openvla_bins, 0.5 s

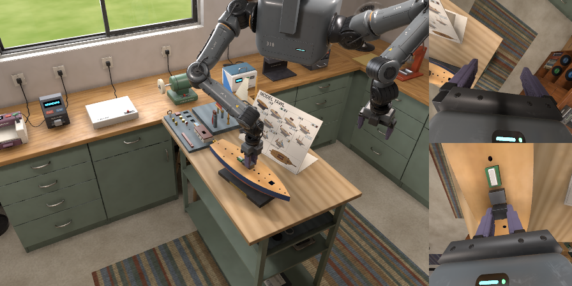R 168 94 1664, 0 80 60, 78 -38 51, 29. L 604 -50 1350, 20 57 80, 77 41 -49, 94. Base. Camera 1237, 0 -79 -61

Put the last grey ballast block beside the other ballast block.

128 134 132 128 128 128 120 128 128 128 128 128 128 255 128 128 128
